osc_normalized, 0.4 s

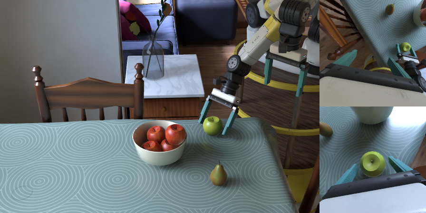R 596 -18 794, 56 0 -83, -1 -100 0, 110. L 561 236 1061, 0 0 -100, 0 -100 0, 110. Camera 1756 827 1783, -60 -59 -53, -69 72 -2

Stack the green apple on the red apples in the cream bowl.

[0.000, 0.000, 0.000, 0.000, 0.000, 0.000, -0.33, 0.000, 0.000, 0.000, 0.000, 0.000, 0.000, -1.00]
